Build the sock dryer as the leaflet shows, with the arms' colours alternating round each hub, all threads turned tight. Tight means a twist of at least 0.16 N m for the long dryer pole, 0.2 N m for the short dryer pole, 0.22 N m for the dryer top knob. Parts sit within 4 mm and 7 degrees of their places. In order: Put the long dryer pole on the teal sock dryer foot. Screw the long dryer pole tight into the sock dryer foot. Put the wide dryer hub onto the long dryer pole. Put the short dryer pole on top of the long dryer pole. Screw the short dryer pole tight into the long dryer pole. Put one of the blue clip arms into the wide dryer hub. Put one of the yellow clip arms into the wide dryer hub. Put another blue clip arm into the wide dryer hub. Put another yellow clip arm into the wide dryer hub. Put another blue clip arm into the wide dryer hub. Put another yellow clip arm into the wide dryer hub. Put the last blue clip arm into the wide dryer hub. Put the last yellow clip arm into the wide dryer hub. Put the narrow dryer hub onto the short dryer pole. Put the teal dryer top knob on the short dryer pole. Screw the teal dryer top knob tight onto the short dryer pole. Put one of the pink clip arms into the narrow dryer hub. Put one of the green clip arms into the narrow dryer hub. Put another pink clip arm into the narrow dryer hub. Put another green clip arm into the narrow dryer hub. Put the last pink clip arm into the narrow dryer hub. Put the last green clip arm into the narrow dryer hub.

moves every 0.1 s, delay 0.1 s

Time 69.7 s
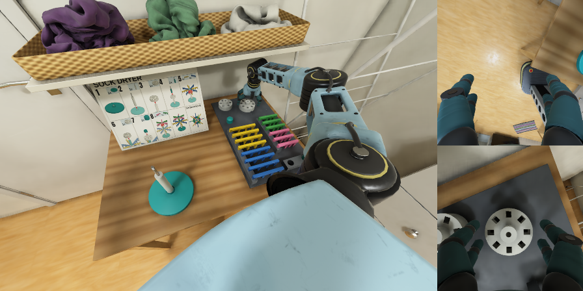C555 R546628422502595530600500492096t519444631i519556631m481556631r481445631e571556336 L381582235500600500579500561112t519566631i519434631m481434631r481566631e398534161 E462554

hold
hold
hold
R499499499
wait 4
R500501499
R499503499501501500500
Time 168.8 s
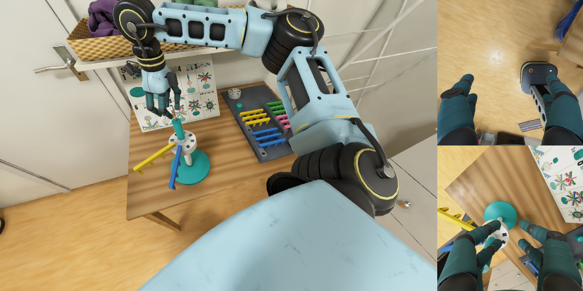C555 R465576344498600501537500593028t519478631i519522631m481522631r481478631e541529338 L381583235500600500579500561112t519566631i519434631m481434631r481566631e399534161 E462554

R561521523498551501500
R567525516498552501500
R571527511498553500500
R573529505498553500500
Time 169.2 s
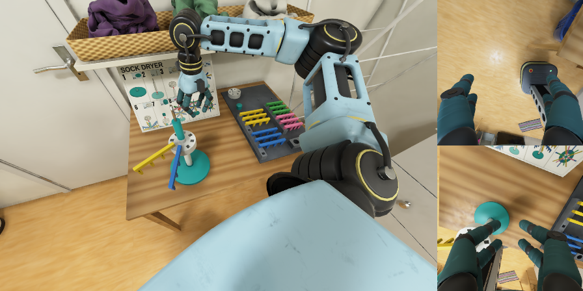C555 R487584352496600500585503553028t519478631i519522631m481522631r481478631e561533338 L381583235500600500579500561112t519566631i519434631m481434631r481566631e399534161 E462554

R573530501497553500500
R572531499497553499500
R572532497497552499500
R572532496497551499500
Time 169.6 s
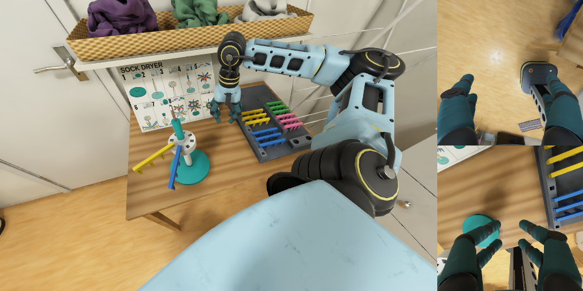C555 R515596353495600499598505482028t519478631i519522631m481522631r481478631e589545326 L381583235500600500579500561112t519566631i519434631m481434631r481566631e398534161 E462554

R572532494497551499500
R572533494497550499500e542528446
R571535494497549498500e535526445
R565536495497546498500
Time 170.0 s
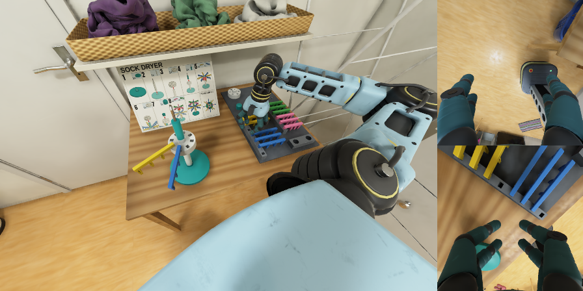C555 R537606351494600499574504433028t519478631i519522631m481522631r481478631e602553312 L381583235500600500579500561112t519566631i519434631m481434631r481566631e398534161 E462554

R558535495498540498500
R544532496499530499500
R530529497499520499500
R516526499499511499500e502504492
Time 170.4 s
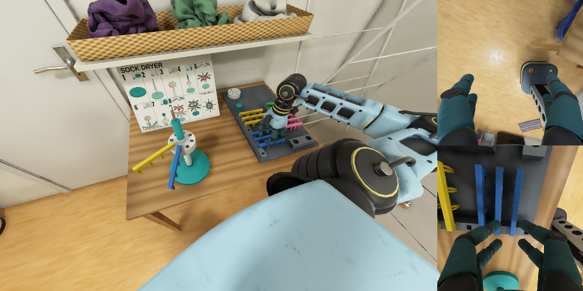C555 R556619349494600499537501407028t519478631i519522631m481522631r481478631e610559295 L381583236500600500579500561112t519566631i519434631m481434631r481566631e398535161 E462554

R507523500
R502514500
R500506499
R500501499
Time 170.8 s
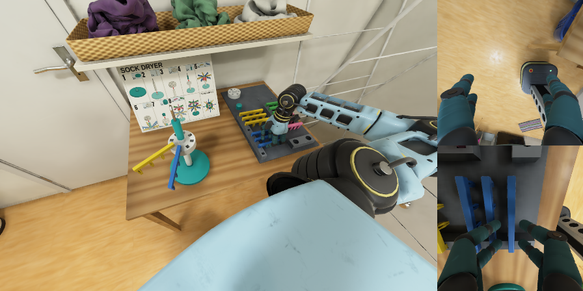C555 R559626349495600498530500405028t519478631i519522631m481522631r481478631e611560293 L381583235500600500579500561112t519566631i519434631m481434631r481566631e398534161 E462554

hold
hold
hold
hold
hold
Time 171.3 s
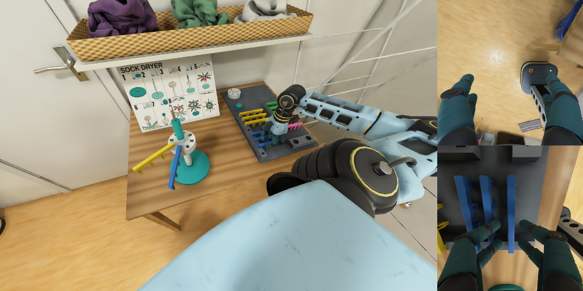C555 R559626349495600498531500405028t519478631i519522631m481522631r481478631e611560293 L381583235500600500579500561112t519566631i519434631m481434631r481566631e398534161 E462554

hold
R499499499
hold
hold
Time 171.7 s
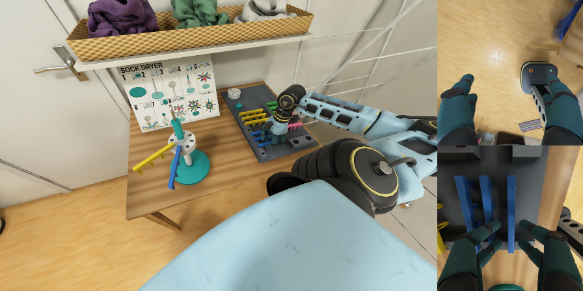C555 R559626349495600498531500405028t519478631i519522631m481522631r481478631e611560293 L381583235500600500579500561112t519566631i519434631m481434631r481566631e398534161 E462554

hold
R500503498t500505500i500496500m500494500r500505500
R499507497
R499510497t500505500i500496500r500505500
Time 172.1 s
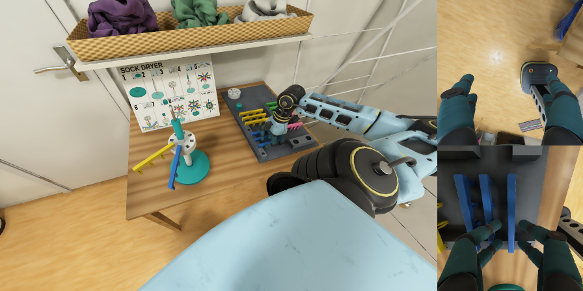C555 R558627349495600498531500405024t519480631i519520631m481519631r481480631e611560293 L381583235500600500579500561112t519566631i519434631m481434631r481566631e398534161 E462554

R500510498t500505500i500496500m500494500r500505500
Rt500505500i500496500m500494500r500505500
Rt500505500i500496500m500494500r500505500
Rt500505500i500496500r500504500
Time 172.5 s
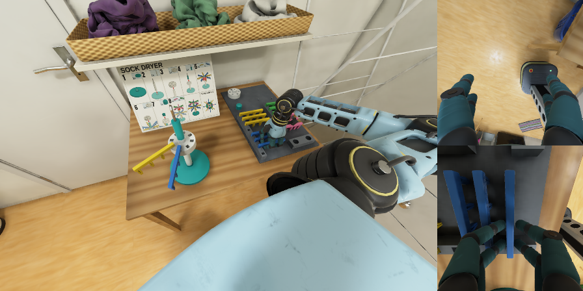C555 R558630349495600498531500405013t519486631i519516631m481513631r481486631e611559294 L381583235500600500579500561112t519566631i519434631m481434631r481566631e398535161 E462554

R500499500t500499500i500496500m500499499r500499500
R500492499t500499500i500496500r500499500
R500485499t500507497i500492497m500489495r500509496
R497477499501498500500t500518492i500479489m500474487r500525488
